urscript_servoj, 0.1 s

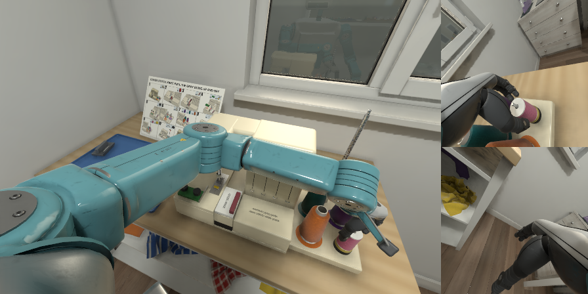R joints -23 38 1 114 20 -43 20, 341 -361 678, 0 0 -100, 100 0 0, 96, tips 15 -12 123, 21 106 124, 4 106 125. L joints 84 18 -84 96 46 -71 57, 541 -16 906, 0 0 -100, -91 42 0, 51, tips 15 -14 124, 24 -80 125, 6 -80 125. Torso joints 271. Base. Head 43 37. Camera 147 59 1340, 59 54 -60, 68 -74 0
servoj([-0.4062, 0.6603, 0.0196, 1.9944, 0.3537, -0.7476, 0.3566]) # right
rq_move(0) # right
set_thumb([0.015, -0.012, 0.123]) # right
set_index([0.021, 0.106, 0.124]) # right
set_middle([0.004, 0.106, 0.125]) # right
servoj([1.4699, 0.3105, -1.4737, 1.6724, 0.8006, -1.2334, 0.9958]) # left
rq_move(119) # left
set_thumb([0.015, -0.014, 0.124]) # left
set_index([0.024, -0.080, 0.125]) # left
set_middle([0.006, -0.080, 0.125]) # left
set_torso([0.271])
set_base([0.000, 0.000, 0.0000])
set_head([0.7436, 0.6436])

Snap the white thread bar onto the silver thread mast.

servoj([-0.4063, 0.6596, 0.0194, 1.9951, 0.3525, -0.7483, 0.3569]) # right
servoj([1.5377, 0.3423, -1.4495, 1.7402, 0.8677, -1.2938, 1.0115]) # left
rq_move(153) # left
set_thumb([0.015, -0.023, 0.124]) # left
set_index([0.024, -0.071, 0.125]) # left
set_middle([0.007, -0.071, 0.125]) # left
